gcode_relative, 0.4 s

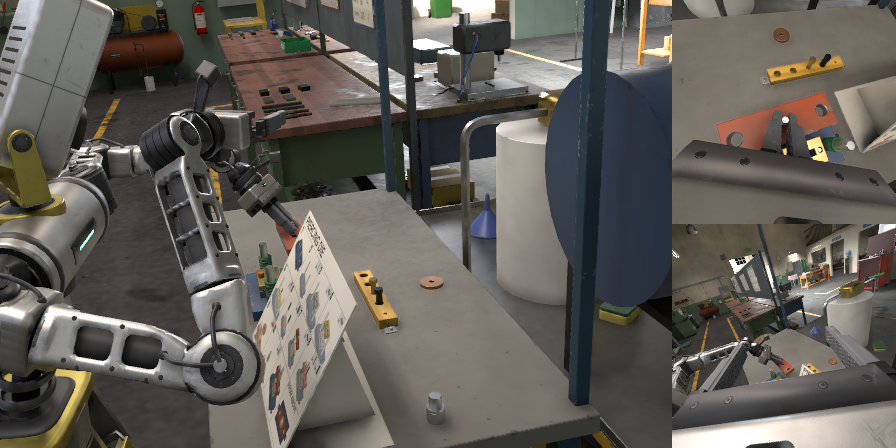R 362 87 476, 38 92 -7, 92 -38 -4, 110. L 397 455 145, 62 -22 -75, -34 -94 0, 8. Base. Camera 464 -978 703, 2 93 -37, 99 -6 -9

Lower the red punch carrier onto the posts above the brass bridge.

T2 G91 G1 X-52.5 Y-41.2 Z12.4 A0.0 B0.1 C-1.3 S0.5
